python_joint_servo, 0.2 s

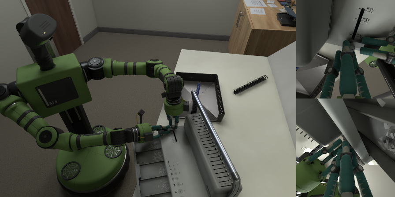R joints 67 -21 -77 49 -75 21 -136, 488 385 54, 14 96 -24, -3 -24 -97, 14. L joints 78 67 -59 88 81 -107 40, 485 428 62, 6 4 -100, 37 -93 -1, 20. Torso joints 498. Camera 922 86 722, -67 33 -67, 48 88 -5
right.servo_j([1.176, -0.359, -1.343, 0.855, -1.315, 0.370, -2.375])
right.gripper.move(0.014)
left.servo_j([1.359, 1.161, -1.031, 1.542, 1.412, -1.864, 0.696])
left.gripper.move(0.020)
torso.move(0.498)

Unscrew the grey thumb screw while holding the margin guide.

right.servo_j([1.177, -0.359, -1.346, 0.857, -1.317, 0.367, -2.371])
right.gripper.move(0.011)
left.servo_j([1.353, 1.162, -1.027, 1.545, 1.418, -1.861, 0.739])
left.gripper.move(0.036)
